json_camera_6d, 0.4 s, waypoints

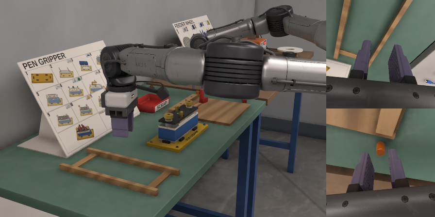R 144 -98 1734, 1 95 32, -100 -1 6, 26. L -99 51 1033, 0 95 32, -22 31 -92, 31. Base. Camera 518, 0 -95 -32
{"right": {"position": [0.144, -0.098, 1.734], "rotation": [-0.056, 0.318, -0.946, -0.998, -0.011, 0.055], "gripper": 0.026}, "left": {"position": [-0.099, 0.051, 1.033], "rotation": [0.975, 0.066, -0.211, -0.221, 0.312, -0.924], "gripper": 0.031}, "base": [0.000, 0.000, 0.000]}

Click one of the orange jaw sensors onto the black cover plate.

{"right": {"position": [0.144, -0.073, 1.743], "rotation": [-0.056, 0.319, -0.946, -0.998, -0.012, 0.055], "gripper": 0.026}, "left": {"position": [-0.099, 0.051, 1.033], "rotation": [0.975, 0.064, -0.211, -0.221, 0.312, -0.924], "gripper": 0.031}, "base": [0.000, 0.000, 0.000]}
